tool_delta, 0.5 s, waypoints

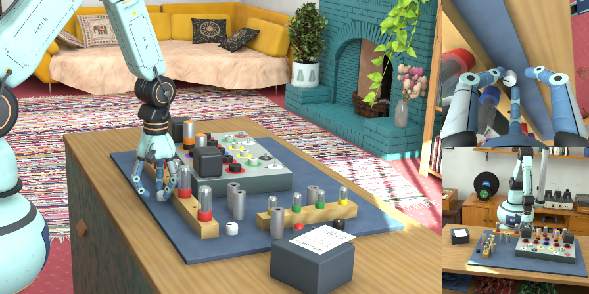R -146 609 1535, 0 100 0, -83 0 55, 39, tips 0 -28 147, 23 14 146, -24 14 146. Base. Camera 646, 0 31 95, 100 -1 0

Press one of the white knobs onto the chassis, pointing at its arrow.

R500500508500500500501t500500500i500500500m500500500 B500500500
